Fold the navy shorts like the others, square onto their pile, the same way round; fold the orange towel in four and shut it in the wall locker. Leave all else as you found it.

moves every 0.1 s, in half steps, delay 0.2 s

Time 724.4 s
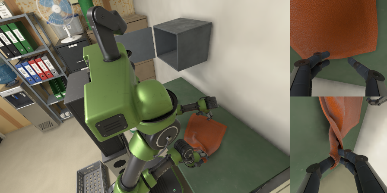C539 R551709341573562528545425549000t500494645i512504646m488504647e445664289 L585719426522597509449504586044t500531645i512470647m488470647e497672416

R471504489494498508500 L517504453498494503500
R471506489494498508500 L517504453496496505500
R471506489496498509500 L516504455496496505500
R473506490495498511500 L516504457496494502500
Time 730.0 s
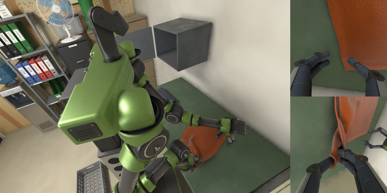C539 R540712336562575524553437557000t500494645i512504646m488504647e443670284 L599721376518598503461504592044t500531645i512470647m488470647e518662395

L527506547499480504500
L529508551499478504500
L527510547499478504500
L522512541500482503500
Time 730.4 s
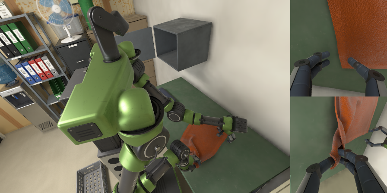C539 R540712336562575524553437557000t500494645i512504646m488504647e443670284 L602722381516599504454503589044t500531645i512470647m488470647e522660396

L518514533500484503500
L512514524500488503500
L508516516498490503500
L506518512499492502500
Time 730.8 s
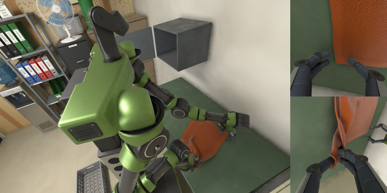C539 R540712336562575524553437557000t500494645i512504646m488504647e443670284 L607725389512599506443502582044t500531645i512470647m488470647e530653398

L503520510499492502500
L501518506499494502500
L499514504
hold
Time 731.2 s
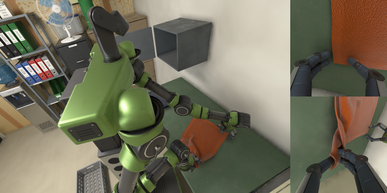C539 R540712336562575524553437557000t500494645i512504646m488504647e443670284 L608728391511599506439502579044t500531645i512470647m488470647e534649399

hold
L496504502t500500501
hold
hold
